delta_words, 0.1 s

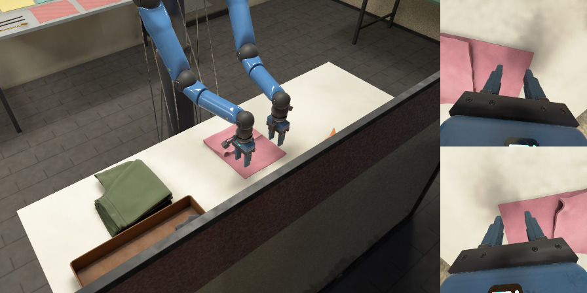R 93 1166 1132, 0 100 0, -63 0 78, 46. L 251 1166 1261, 0 100 0, 63 0 -77, 46. Base. Camera 1246, 0 69 72, 100 0 0

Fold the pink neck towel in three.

R down 21 L down 21 B500500500
